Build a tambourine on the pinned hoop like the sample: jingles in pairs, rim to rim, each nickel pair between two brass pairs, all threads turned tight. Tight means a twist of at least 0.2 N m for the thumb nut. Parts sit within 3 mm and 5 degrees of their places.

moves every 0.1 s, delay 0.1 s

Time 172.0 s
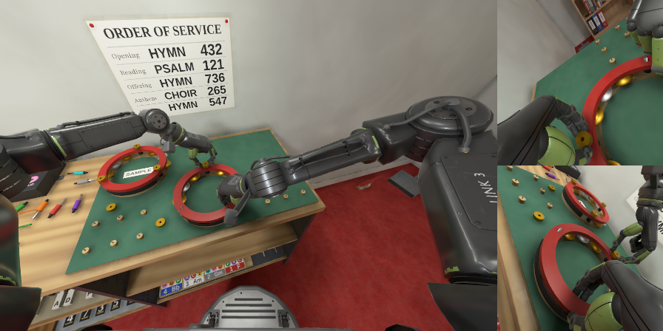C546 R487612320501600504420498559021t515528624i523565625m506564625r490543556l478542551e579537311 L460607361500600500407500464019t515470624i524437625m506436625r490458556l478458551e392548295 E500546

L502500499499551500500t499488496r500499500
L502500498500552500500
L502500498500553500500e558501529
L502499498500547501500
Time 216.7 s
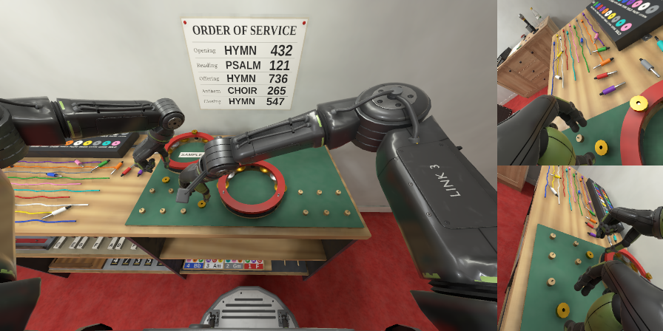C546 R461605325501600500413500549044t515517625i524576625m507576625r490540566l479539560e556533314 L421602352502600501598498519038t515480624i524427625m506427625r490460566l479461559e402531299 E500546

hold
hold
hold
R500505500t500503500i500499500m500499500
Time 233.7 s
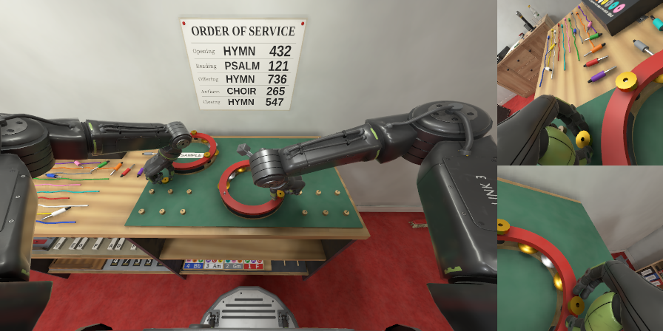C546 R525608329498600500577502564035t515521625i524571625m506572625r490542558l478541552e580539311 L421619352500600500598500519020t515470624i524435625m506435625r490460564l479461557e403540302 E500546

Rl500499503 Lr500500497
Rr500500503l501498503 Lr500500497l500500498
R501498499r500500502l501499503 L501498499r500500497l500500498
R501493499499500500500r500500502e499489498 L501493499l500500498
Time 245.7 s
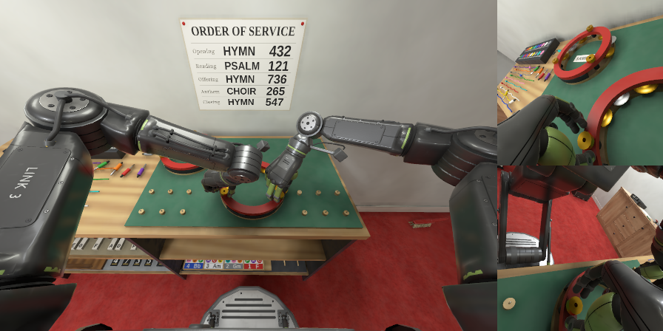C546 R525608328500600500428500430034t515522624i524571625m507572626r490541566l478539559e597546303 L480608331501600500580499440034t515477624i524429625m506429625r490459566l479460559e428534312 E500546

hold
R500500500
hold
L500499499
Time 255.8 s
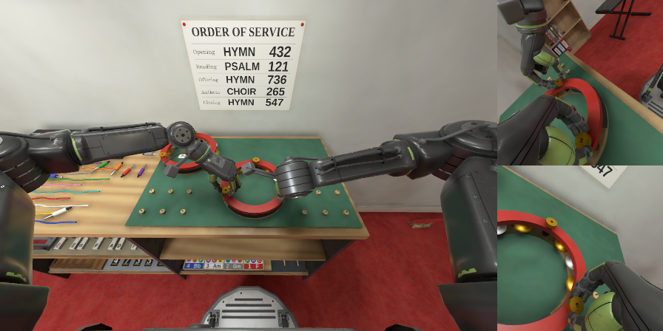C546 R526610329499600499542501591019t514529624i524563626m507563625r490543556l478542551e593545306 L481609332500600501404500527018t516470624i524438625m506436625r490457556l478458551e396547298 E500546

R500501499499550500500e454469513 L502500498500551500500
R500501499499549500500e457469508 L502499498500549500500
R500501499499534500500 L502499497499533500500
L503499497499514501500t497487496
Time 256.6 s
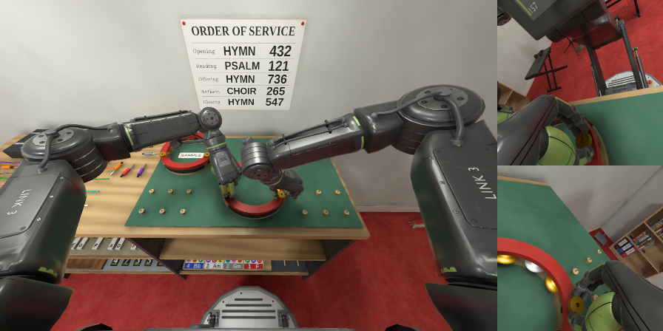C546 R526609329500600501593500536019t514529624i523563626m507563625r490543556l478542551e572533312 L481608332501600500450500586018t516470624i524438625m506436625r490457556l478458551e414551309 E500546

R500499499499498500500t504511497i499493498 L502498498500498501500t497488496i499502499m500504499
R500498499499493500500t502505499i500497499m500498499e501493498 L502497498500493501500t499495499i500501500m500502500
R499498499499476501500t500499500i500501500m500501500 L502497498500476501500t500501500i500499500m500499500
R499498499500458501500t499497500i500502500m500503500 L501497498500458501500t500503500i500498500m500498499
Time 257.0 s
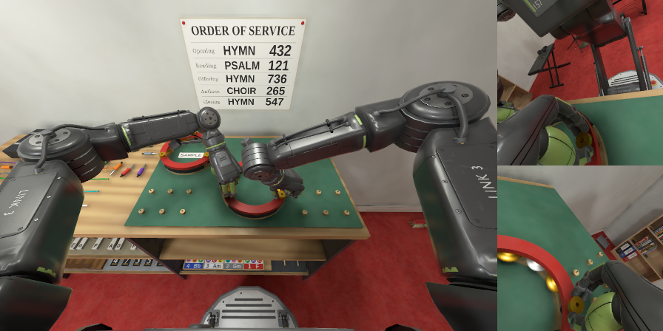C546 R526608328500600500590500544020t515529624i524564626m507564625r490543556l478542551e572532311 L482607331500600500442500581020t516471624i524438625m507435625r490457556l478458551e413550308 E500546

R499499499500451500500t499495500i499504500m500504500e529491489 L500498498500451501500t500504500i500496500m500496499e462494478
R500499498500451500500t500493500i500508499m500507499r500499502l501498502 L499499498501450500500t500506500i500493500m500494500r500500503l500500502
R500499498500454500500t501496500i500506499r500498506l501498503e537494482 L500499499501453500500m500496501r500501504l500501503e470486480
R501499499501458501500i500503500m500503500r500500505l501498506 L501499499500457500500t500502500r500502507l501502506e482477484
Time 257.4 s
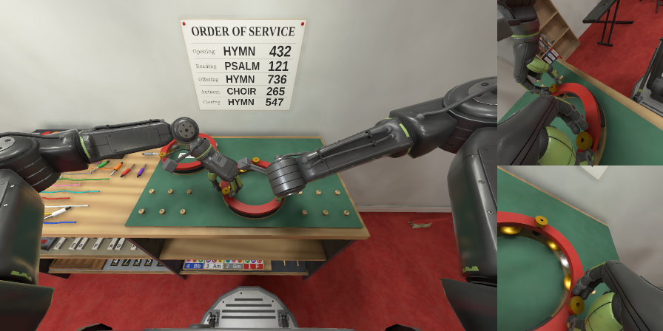C546 R526609328501600499538501593032t514523624i523571625m507570625r490542558l478541552e584528307 L481608331499600500402499521031t515477624i524432625m507430625r490458558l478459552e398549300 E500546

R501498499501463501500r500500503 L501499499500462500500i500498501
R501498499501469500500i500499500r500500502l500500503 L501499500501468500500r500500503l500500503
R501499499500472500500m500499500r500500502l500500502e522499484 L500499500501471500500r500500502l500500502
R500499500500473500500r500500502 L500499499500472500500r500500502e504476498
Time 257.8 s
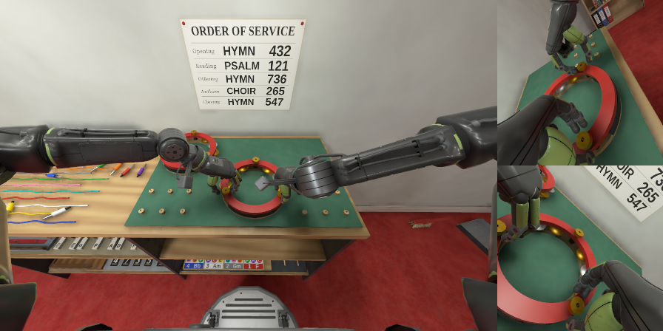C546 R526608329501600499485501599034t515522624i523572625m507572625r490541563l478539557e598528299 L481607332499600500405499468034t515478624i524429626m507429625r490459563l478460557e392539294 E500546

R500499500501473501500r500500502l500500502 L500499499500471500500m500499500
R501499499500473501500 L500499499500471500500r500500501l500500501
R500498499500472500500r500499501e509492488 L501498499500471500500
R499499499500473500500r500499501l501500500 L501498500500472500500
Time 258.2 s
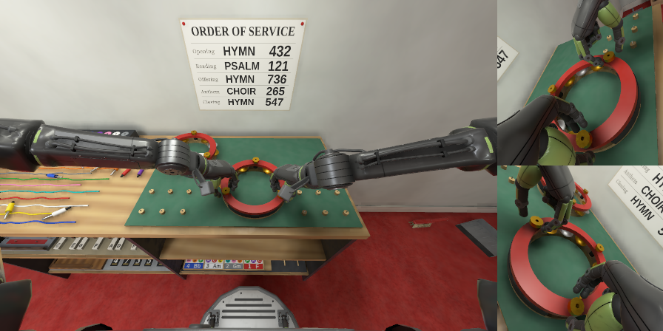C546 R526608329501600499446501584034t515522624i524571625m507571625r490541565l478539560e606527292 L481608331500600499428499431034t515478624i524429626m507428625r490459565l478461559e394533294 E500546

R499499499501477500500e498484495 L500499501501476500500
R500499500501481501500e491479498 L500499500501480500500
R500499499500483500500 L500499499500482500500
R500498499500483500500e489485501 L500499499500482500500
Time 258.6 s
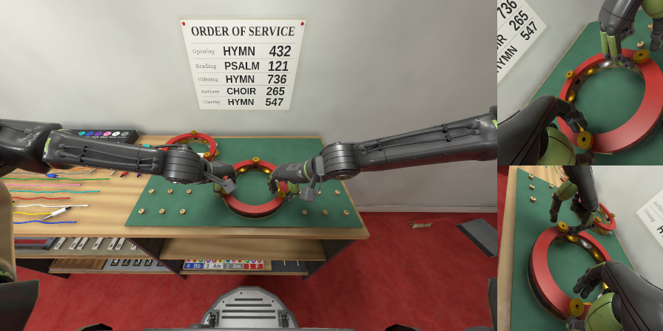C546 R526609329501600500421501561034t515522624i524571625m507571625r490540566l479539560e605520290 L481607331500600500456500410034t515478624i524429626m507428625r490459565l478460559e397535297 E500546

R500498501501482500500e501504501 L500499499501482500500
R500499501501480500500e516529501 L500499499500479500500e516498510
R500500499501477500500e522545501 L500499499500476500500
R501500499501475500500e518547502 L501499499500475501500
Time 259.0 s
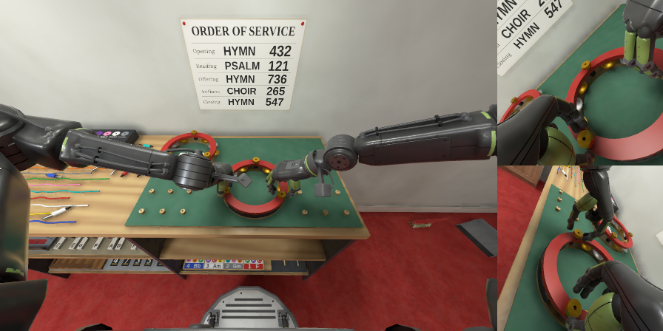C546 R526608329501600500407501536034t515522624i524571625m507571625r490540566l479539560e606522290 L482607331501600500485500401034t515478624i524429626m507428625r490459565l478460559e403535301 E500546

R501499499501473500500e509542505 L500499499500474501500
R500499499500466499500e500537510 L499499499500465500500
R500499499501457499500 L499500499500455500500
R499500499501451500500 L500499500500451500500e541508516
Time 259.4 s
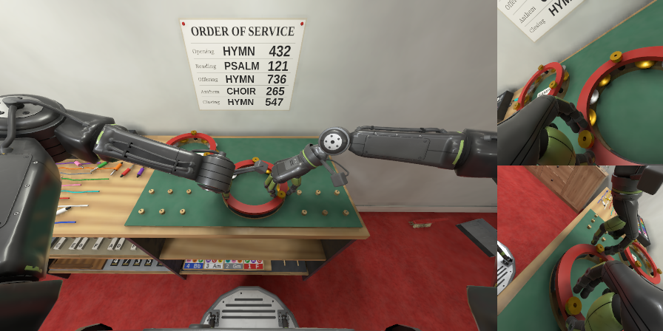C546 R526609329501600500401501489034t515522624i524571625m507571625r490540566l479539560e610540292 L481607331501600500534500406034t515478624i524429626m507428625r490459565l478460559e414535307 E500546

R499499499501451500500 L500499499500451501500e542494511
R499499499500467500500 L499499498500467501500e531488505
R499499498500487500500 L500498498501487500500
hold
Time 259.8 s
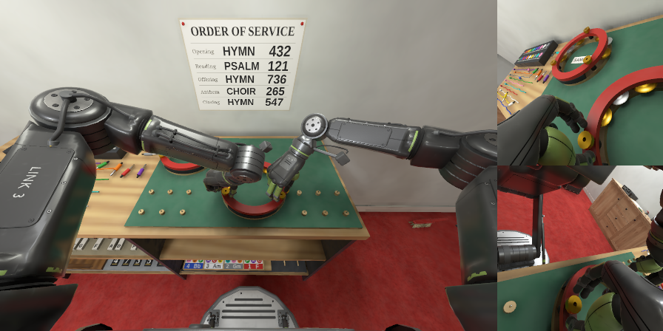C546 R526609328500600500423500436034t515522624i524571625m507571625r490540566l479539560e600546301 L481608331500600500580500440034t515478624i524429626m507428625r490459565l478460559e429534311 E500546

L499499499
Rt500502500i500497500m500497500 Lt500496500i500505500m500504500
R501501500t500511500i500489500m500488500 L500501500499501500500t500488500i500513500m500512500
R502502499500502499500i500489500m500488500 L501503500499502500500t499488500m500512500
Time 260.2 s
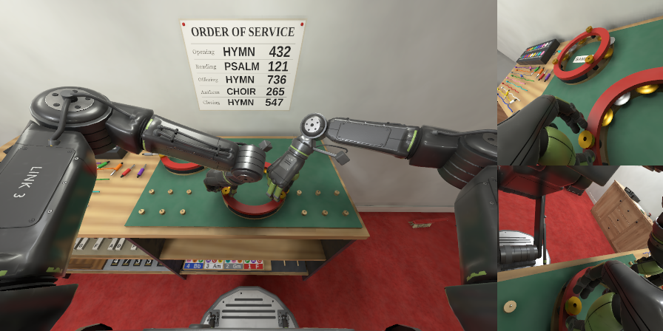C546 R526609328500600501423500436030t515524624i524569625m507569625r490540566l479539560e600546301 L482608331500600500580500440029t516475625i524432626m507431626r490459565l478460559e430534312 E500546

R502501498500506499500t500510500i500495500m500495500 L501502500500505500500t500497499i499503499m500501499
R502500498500510499500t501500500i500498499 L501501499500511500500t501493497i498503497m499500497r500500498l501500498
R502501499499523500500t502506498i499496498m499497498r500500499l500500499 L501501499500525500500t502488495i498506497m499503497r500500497e486493495
R501500499499539500500t503511496i499493498m499493497r500500497l500500497e522492481 L500500499500540500500l501500497
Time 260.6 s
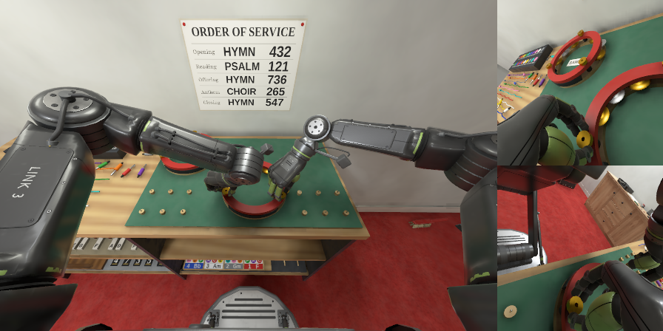C546 R527609328501600500416501446020t513529625i524564626m507564626r490540566l479539559e602546300 L482609331500600500571500430020t515470624i524435625m506435624r490459564l479460558e429534312 E500546

R501499499500546500500t503513496l501500497 L500499499500547500500t501488497i499507498m500505499r500500497
R500499499500546500500t503511497m500493497r500500497 L500499500500547499500r500500497l500500498
R499499499500540501500m500493497r500500497l501501498e510476485 L499499500500540499500t500489497r500500497l500500498e463497484
R499499498500532501500i498493498l500500498 L499499499500533500500m501504499r500500497l500499498
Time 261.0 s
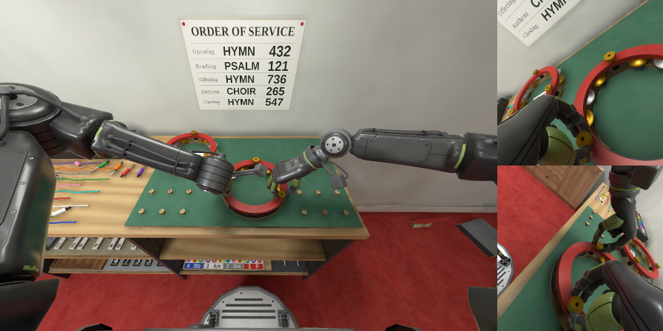C546 R527609329502600500400502509018t514530624i524564625m506563625r490540562l479539556e611541292 L482608332500600500511500401019t516470624i523436625m505436624r490460561l479460555e415531307 E500546

R500499498500528501500t503512497r500500497l500500498e498474494 L500499499500529500500
R500499498499527500500l500500498e499483496 L500500500500528500500t500488497r500499497l500499498
R499499497499527500500r500501497l500501498e503503498 L500500499500528499500
R499500497499528500500e507518499 L500500499500529499500
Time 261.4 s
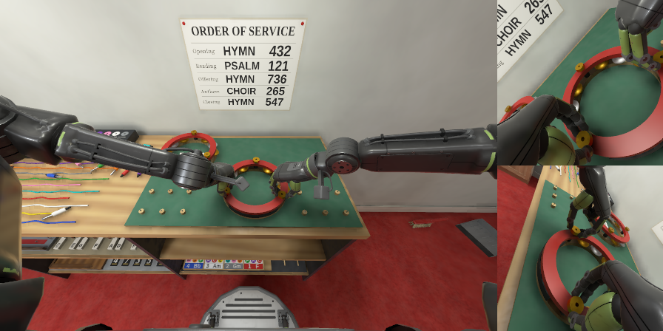C546 R527609329501600499414501550018t514529624i523563625m506562625r490540559l479540554e612531288 L482608332499600500466500406019t516470624i524436625m506436624r490459557l479459553e404530300 E500546

R500499498500528500500e506528501 L500500499500529500500r499499499l500499498
R500499499500527500500r500501499l500501498e502528504 L500500499499527500500
R500499499500524500500e498522506 L500500499499524500500e501483495
R500499499500521500500 L500500499500522500500
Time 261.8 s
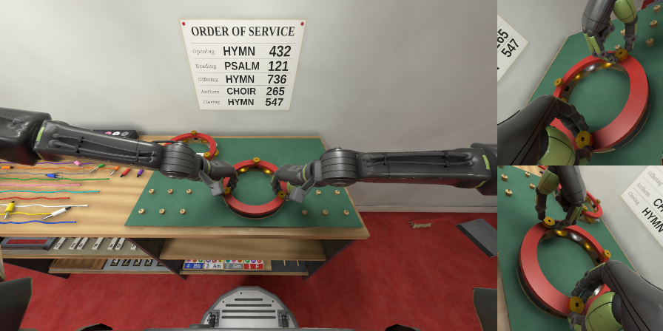C546 R527609328500600499441501581018t514529624i523563625m506562625r490542557l478541552e613541289 L482608332499600500431499428019t515470624i524436625m506436624r490458556l478458551e398528296 E500546

R500500499500521500500r500501499 L500500499500522500500
R500500499500521500500 L500500499500521500500
R500499499499521500500 L500500499500522500500e493515501
R500500499499522500500 L500500499500523500500e484537502
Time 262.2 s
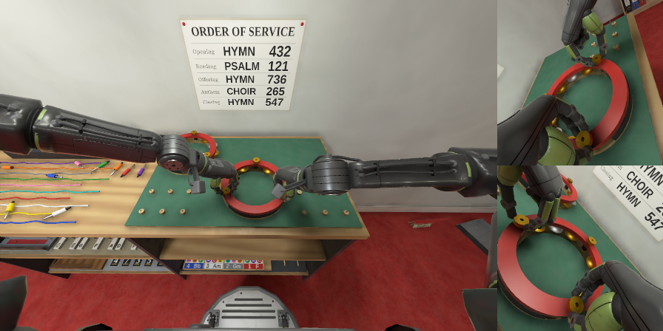C546 R527609328500600500469500595018t514529624i523563625m506562625r490543556l478541551e610545293 L482608332499600500411499454019t515470624i524436625m506436624r490458556l478458551e400522295 E500546

R499500499499523500500 L499501499500524499500e485542502
R499500499500522500500 L499500498500524499500e491540503
R500500499499529499500e473499520 L499500498500531500500t499488496m500503499r500499499e498543507
R500501499499540499500e462497526 L499501499499542501500
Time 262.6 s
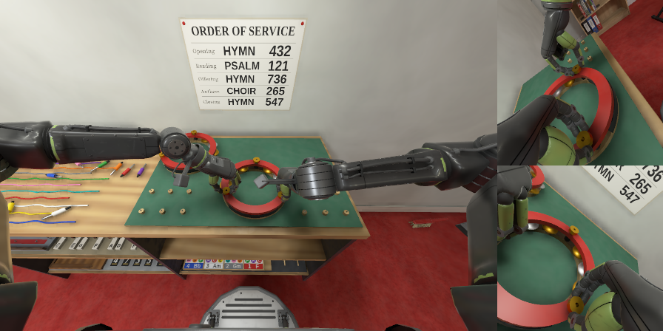C546 R527609328499600500504500600018t514529624i523563625m506562625r490543556l478541551e603546299 L482608332500600501401500489019t515470624i524436625m506436624r490458556l478458551e394537295 E500546

R500501499499546500500e457498525 L499501499499548500500
R500501499499548500500e456488521 L499500499500551500500e530520523
R500501499499549500500e453471516 L499500499500551500500
R500501499499549499500m500496498e455467511 L499500499500551500500
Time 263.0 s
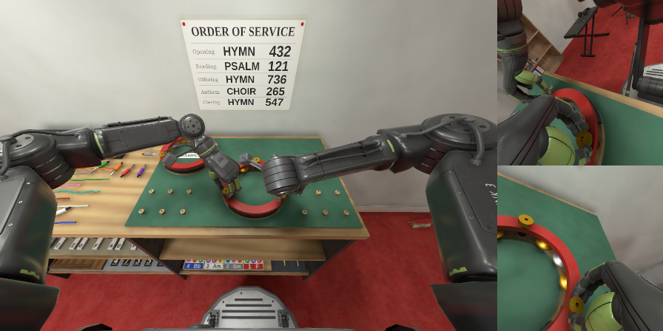C546 R527609328499600500567501574018t514529624i523563625m506562625r490543556l478541551e586543309 L481608332500600501418500558019t515469623i524436625m506436624r490457555l478458550e402549303 E500546

R500501499499536499500e470480506 L499500499500538500500
R500501499499516500500 L499500498500516501500
L500500498500503501500
hold
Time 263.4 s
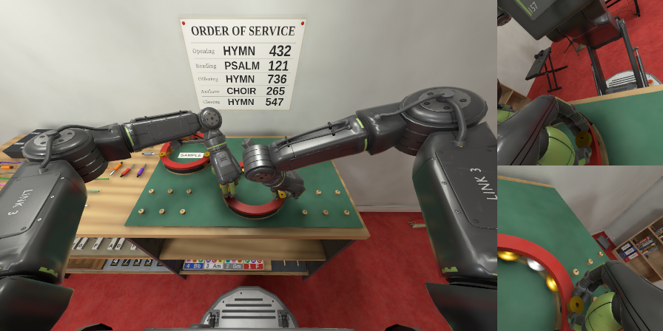C546 R527609328500600500592500540018t514529624i523563625m506562624r490543556l478541551e573534311 L481608332501600500450500587019t513470623i524436625m506435624r490457555l478458550e414551309 E500546

Ri500495499m500496499 Lt502489497i499505499m500505499
R500500500t501506498i500497499m500498499 L499499499500499501500t501495499i500502500m500502500
R500498500500497500500t500499500i499500500m500500499 L499497499500496502500t500501500i500499500m500499500
R500498500500483500500t500498500i499502500m500502500 L500497499501482502500t500502500i500498500m500498500
R500498499500465501500t500496500i500504500m500504500e518490492 L500498498501463501500t500504500i500496500m500496500e470496486
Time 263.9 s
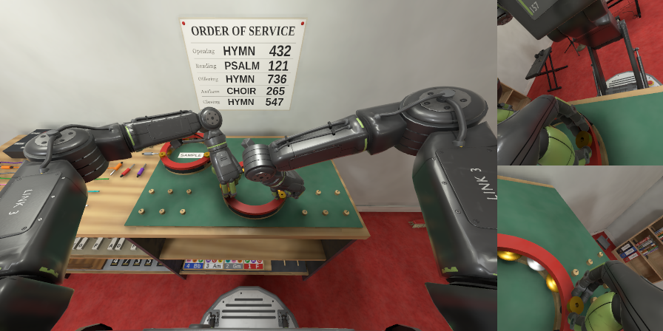C546 R527609328500600500591500542020t514528624i523564625m506563624r490543556l478541551e573534311 L481608332500600499448500586021t513471624i524436625m506435625r490457555l478458550e414551309 E500546

R500498498500455500500t500495500i500507500m500508501r500499502l500499501 L499498498501452500500t500504500i500496500m500496500
R500498498500453500500t501496500i501506500m500507500r500499504l500499503 L500499498501449500500r500500501e464491478
R500499499500455500500m500504500r500497505l501498506e535494483 L501499499501450500500t501502500i500498500m500498500r500501502l500501501
R501499499501459501500m500501500r500499506 L502498499500456500500t502502501i500498500r500502506l501502505
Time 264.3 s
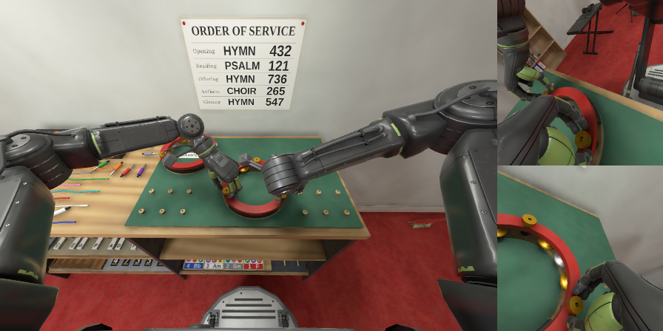C546 R527608328500600499550501587032t514523624i523570625m506570625r490542558l478540552e585530307 L481608332499600500407499536029t513475624i524431625m506430625r490457556l478458550e400548301 E500546

R501499499501463501500 L501498500500460500500t502502501r500501504l501503505e487476487
R501499499501468500500r500501503l500500503 L501500500500465500500r500501506l501501505
R500499500501472500500r500500502l500500502e522499484 L501498499501469499500r500501505l500500504
R500499500500474500500r500500502l500500502 L500499498500471500500e499485496
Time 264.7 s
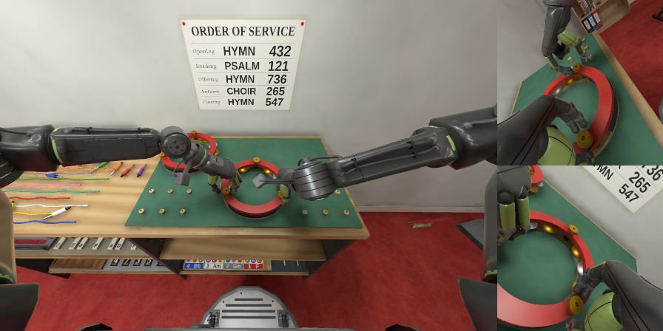C546 R527609328501600500495501600034t515522624i524571625m506571625r490541564l479539558e599529299 L481608332499600499403499476033t515477624i524429625m506429625r490459562l479461556e393539295 E500546

R500498499500474500500 L500499499500471500500r500500502l500500502e500496499
R500498499500472501500 L500499499500470500500
R500499499500471501500 L501498500500469500500
R500499499501472500500e507491490 L501499500501469500500
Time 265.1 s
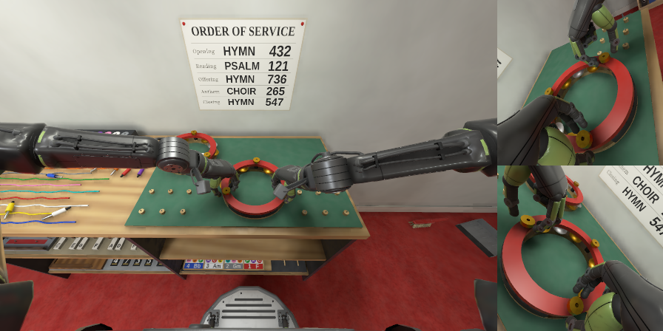C546 R527609328501600499455501589034t515522624i524571625m506571625r490541566l478539559e607528292 L481608331500600499423499437033t515477624i524429625m506429625r490460566l478461559e393535294 E500546

R500499499501475500500 L501499500501472500500
R499499499500478500500e493480497 L500499500501476500500
R499499499500480500500 L500499500500478500500
R500498500501481500500e493487500 L500498499500479500500
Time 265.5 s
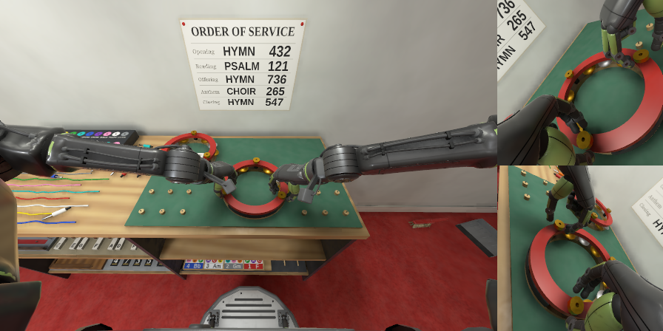C546 R527609328501600499424501566034t515522624i524571625m506571625r490541566l478539559e607523289 L482608332500600500455500411033t515477624i524429625m506429625r490460566l478461559e397538298 E500546

R500498501501481500500e505507500 L500499498500479500500
R500499501501479500500e515527500 L500499499500477500500
R501500499501477500500e516538501 L501499500500476501500
R501499499500477500500e513539502 L501499499500475501500
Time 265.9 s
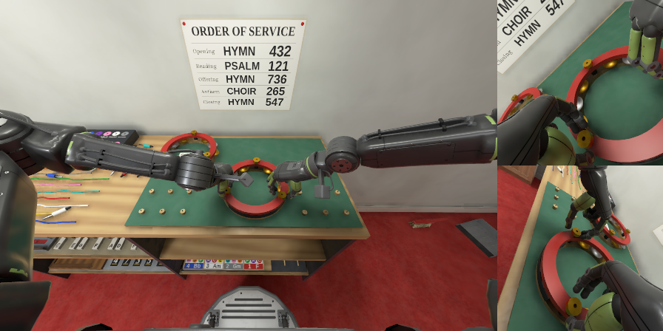C546 R527609329501600500408501540034t515522624i524571625m506571625r490541566l479539559e608525289 L482608332501600499487499401033t515477624i524429625m506429625r490460566l478461559e404538302 E500546

R500499499500474500500e508538504 L500499499500473500500
R500500499501465500500 L499499499500463500500
R500500499501456500500 L499500499500453501500e541506517
R499499500501453500500 L501500499500450501500e547490513
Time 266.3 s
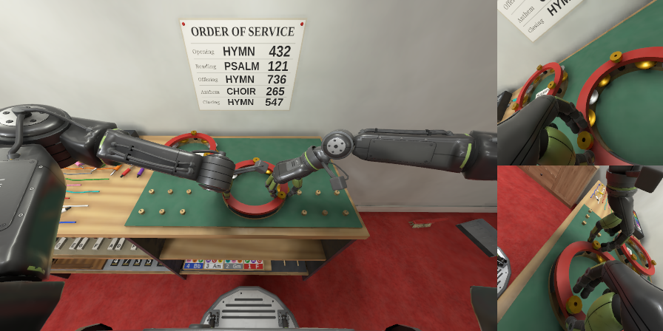C546 R527609328501600500400501506034t515522624i524571625m506571625r490541566l479539559e611541292 L482608332501600499525499403033t515477624i524429625m506429625r490460566l478461559e415540308 E500546

R499499499501457500500 L501499499500454500500e544477507
R499499498500473500500 L500497498501472500500
hold
L498500498e502499500
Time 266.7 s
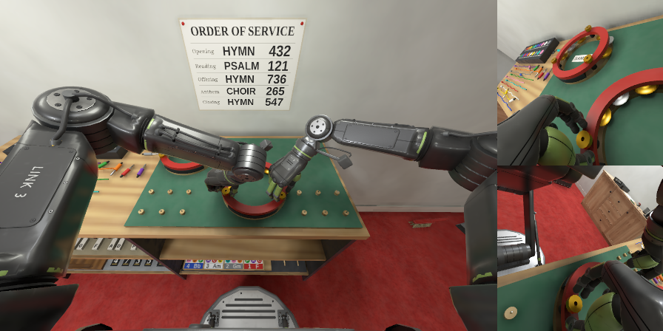C546 R527609328499600500418500443034t515522624i524571625m506571625r490541566l479539559e601546299 L482608331501600500582499443033t515477624i524429625m506429625r490460566l478461559e431534312 E500546

Le502496499
L499499500500500500500
L500499500
Rt500506500i500493500m500494500 Lt500492500i500507500m500506500
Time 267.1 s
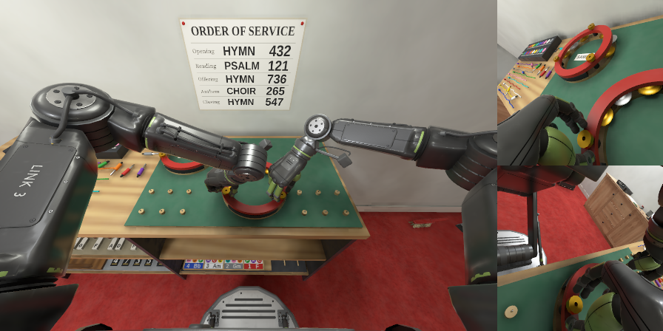C546 R527609328500600500418500442034t515522624i524571625m506571625r490541566l479539559e602546300 L482608331501600500582499443033t515477624i524429625m506429625r490460566l478461559e432533312 E500546

R500501499501501499500t500511500i500488500m500489500 L501500499500501501500t500487500i500512500m500511500
R500502498501503499500t500511500i500489500m500489500 L501501500500503501500t500489500i500511500m500511500
R501501498500506500500t500499500i499499499m500501500 L501501500500507500500t500498499i499500499m500500499
R501500499500513500500t501503498i499499498m500501498r500500499l500500499 L500501499500514500500t501492496i499501498m500502497r500500498l501500498
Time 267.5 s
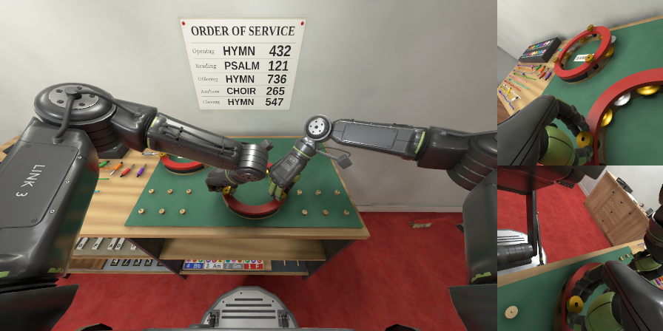C546 R527609328501600501417501444020t515529625i525564626m506563626r490541566l479539559e602546300 L482608332500600500581500442019t515470625i524437626m506435626r490460566l478461559e432533312 E500546

R501501500500529500500t502509497i499497498m500498498r500500497l501500497 L500501500499529500500t502487495i499504498m500504497r500500497
R501499500500541500500t502511497i499495499m500496498e521489480 L499500500499542500500t501488496r500500497l501500497
R500498499500544500500t502511497i499492498m500494498r500500497l501501497 L499499499500546499500t501488497i499505499m500506499r500500497
R499499498500543501500m499493498r500500497e512477483 L499499500500544499500r500500497l500500498e462495486
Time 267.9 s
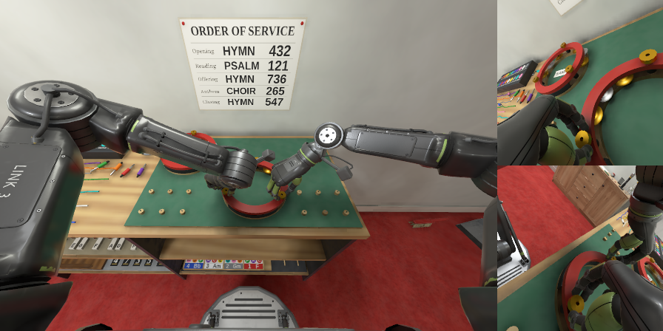C546 R527609328501600500402501480019t514531623i524566625m507565624r490541563l479539557e609543294 L482608332499600499551500414019t516469624i524436625m506435624r490460563l479461557e424531310 E500546

R499499498500537501500l500500498 L499499500500539499500i499506498m500506498r500500497l500500498
R499499498499531501500r499500497l500500498 L499499500501532499500t500487496r500500497l500499498e471498486
R499499498499528500500l500500498e499488497 L499500500500529500500
R499499498499528500500t503510498i499494499m500496499r500501497l500501498e503506498 L499500500500529500500i499504499r500499497l500499498
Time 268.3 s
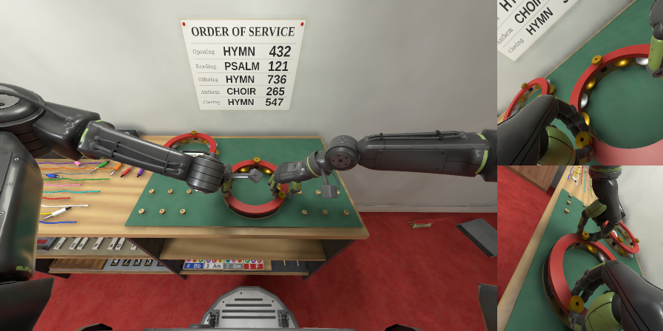C546 R527610328501600500407501537018t514530623i524564625m506563624r490540560l479540554e612534288 L482608332500600500494500400018t516470624i524437625m506436625r490460560l479460554e410530304 E500546

R500499498499531500500t503511497i498493498m500495498l500501498 L499500500500532499500
R500500498499533500500r500501498 L500500500500534499500
R499500499500532500500r500501498l500501499 L499500500500532500500m500504499r500499499l500499499e488492489
R499499499500527500500l500501499 L500500499500527500500
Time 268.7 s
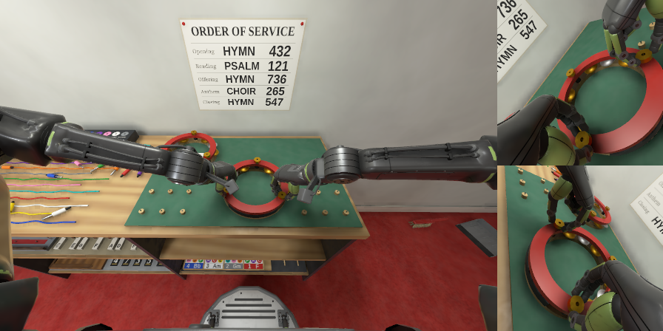C546 R527610328501600499429501570018t514530624i524564625m506563624r490541557l478541552e613537289 L482608332500600500453500412019t516470624i523437625m506436624r490459557l478459552e399529298 E500546

R500499499500523500500 L500500499499523500500e503482495
R500500500500522499500 L500500499499522500500t499487496r499499499
R500500499500521499500 L500500499500522500500
R500499499499520500500 L500500500500521499500e500501501
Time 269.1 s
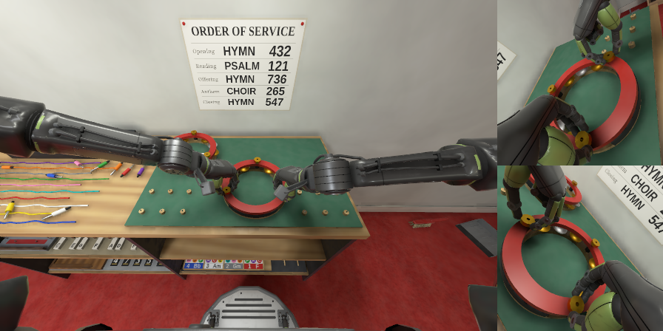C546 R527609328500600500465500594018t514530624i523564625m506563624r490542556l478542551e609539293 L482608332499600500420499440019t515470624i523437625m506436625r490458556l478458551e400522295 E500546

R500500499499519500500t503510498i500495499m500497499r499501500 L501500500500520500500e489523502
R500500500500519499500t502507498m500498499 L501500500500521500500
R500500499500519499500t502508498 L500500499500521500500e485540502
R500500499499521500500t502510497m500497499 L500500499500522500500e491540504
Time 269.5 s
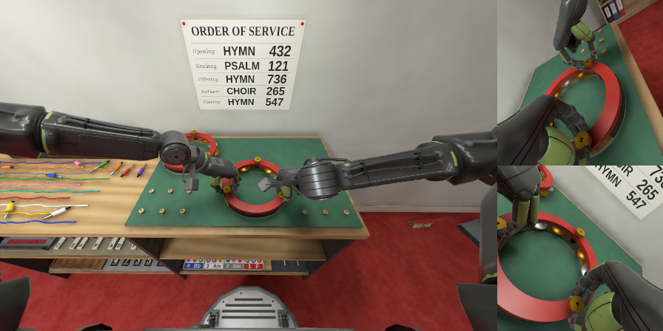C546 R527609328500600500495501600019t514530624i524564625m506563624r490543556l478542551e603540299 L482608332500600500405500468019t515470624i523437625m506436625r490458556l478458551e397528295 E500546

R500500500499530500500t503511497i499494498m500496499 L500500499499531500500e498544507
R500501500499539500500t503512497 L500500499499541500500
R500501500499544500500e463506520 L500501499500547500500
R500501499499547500500e458492518 L500500499500550500500
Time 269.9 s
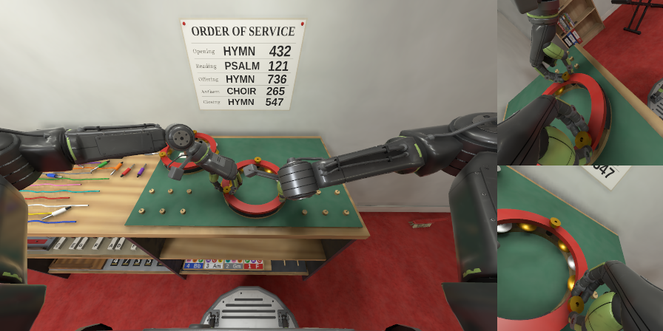C546 R527609328500600499538501592018t514530624i524563625m506563624r490543556l478542551e592541306 L482608333500600500401500513019t515470624i523437625m506436625r490458556l478458551e397546299 E500546

R501501499499548499500t504512497e458476513 L500500499499551500500
R501501499499547499500e459472508 L501500499499550500500
R501500499500533499500e473480503 L501500498499534500500
R501500500500513500500 L501500498500514501500
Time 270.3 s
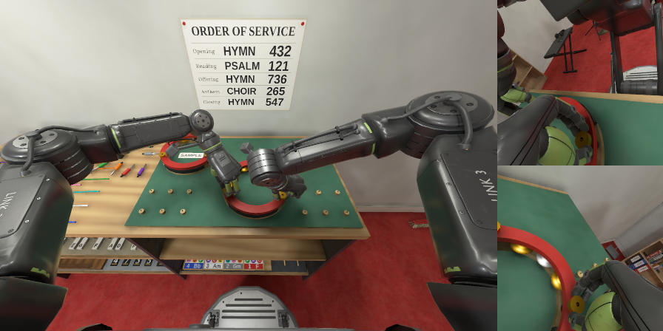C546 R527609328499600500589501545018t514530624i524564625m506563624r490543556l478542551e575534311 L482608333501600500436500577019t515470624i523437625m506435625r490458556l478458551e411550307 E500546

hold
hold
R501499500499498500500t503510497i499495499 L501498498499498502500t499489497i500503499r500499500
R501498499499493500500t501504499i499498500m500499500 L501497498499493502500t500495499i500501499m500502499
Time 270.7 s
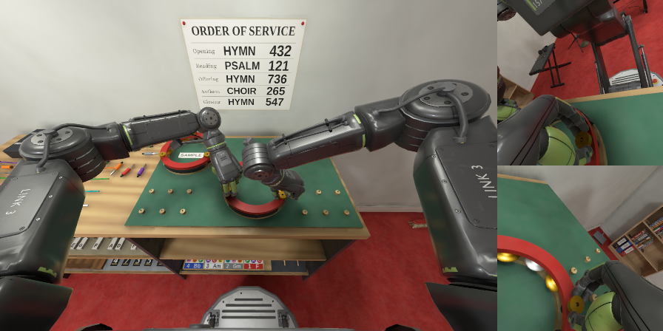C546 R527609328500600500594500535018t514530624i524564625m506563624r490543556l478542551e572531311 L482608333501600500445500584019t515470624i523437625m506436625r490458556l478458551e414550309 E500546

R501498499500477500500t500499500i500501500m500501500 L501498498500477502500t500501500i500499500m500499500r500501500
R500498499501460500500t500497500i500502500m500503500e520490492 L500498498500459501500t500503500i500497500m500497500r500501500
R500499499501453501500t499496500i500504500m500505500 L500498498500451500500t500504500i500495500m500496500
R500499498500452500500t500495500i500505500m500507500r500500503l500499503e533491485 L500499498501451500500t501505500i500494500m500495500r500500503l501502502e465489479
